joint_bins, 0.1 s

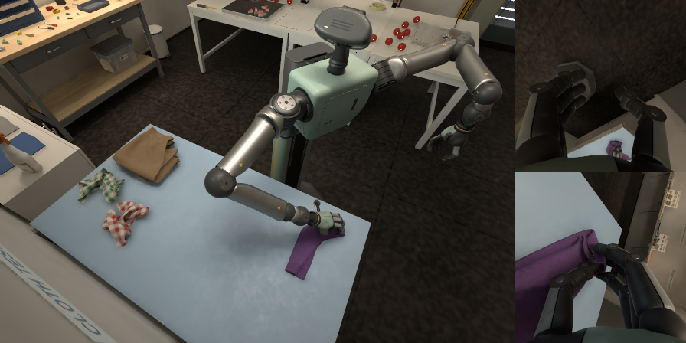R joints 75 69 -123 122 0 2 54, 426 -126 833, 32 76 -57, 22 52 82, 3, tips 0 -8 143, 23 0 144, 0 12 149, -23 -4 145. L joints 146 73 -143 121 -84 12 -62, 406 421 994, 0 0 -100, 97 -23 0, 43, tips 0 31 145, 23 -30 146, 0 -30 147, -23 -30 147. Torso joints 727. Base. Camera 649 -659 1824, -53 29 -80, 48 88 0

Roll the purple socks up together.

130 127 129 129 122 125 131 0 128 128 128 128 128 128 128 128 128 128 128 128 128 128 128 128 128 128 128 89 128 128 128 128 128 128 128 128 128 128 128 128 128 128 128 128
